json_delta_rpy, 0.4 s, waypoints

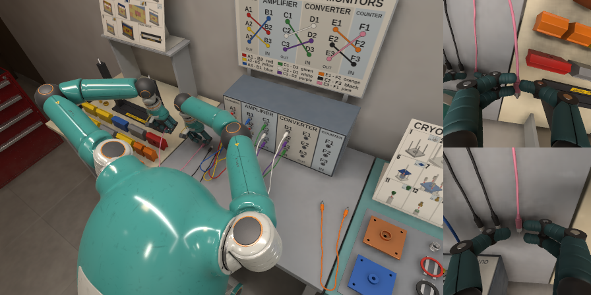R 457 233 31, 12 -9 -99, 2 100 -9, 18, tips 0 -18 129, 12 17 130, -12 17 131. L 382 351 113, 12 2 -99, -20 98 -1, 4, tips 0 11 129, 12 -9 130, -12 -10 131. Base. Camera -116 -351 868, 52 43 -74, 55 -83 -10

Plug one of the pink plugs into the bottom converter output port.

{"right": {"position": {"x": -0.4, "y": 4.7, "z": -24.6}, "rotation": {"roll": -0.1, "pitch": -0.1, "yaw": -0.1}, "grip": 0.15, "thumb": {"thumb_x": 0.0, "thumb_y": 0.8, "thumb_z": 0.2}, "index": {"index_x": 0.0, "index_y": 0.2, "index_z": 0.3}, "middle": {"middle_x": 0.0, "middle_y": -0.8, "middle_z": -0.3}}, "left": {"position": {"x": 0.4, "y": 3.9, "z": 0.0}, "rotation": {"roll": 0.0, "pitch": 0.3, "yaw": -0.4}, "grip": 0.00, "thumb": {"thumb_x": 0.0, "thumb_y": -11.5, "thumb_z": -6.9}, "index": {"index_x": 0.0, "index_y": 9.7, "index_z": -5.4}, "middle": {"middle_x": 0.0, "middle_y": 10.9, "middle_z": -5.8}}, "base": {"forward": 0.1, "left": -0.3, "turn_left": 0.0}}
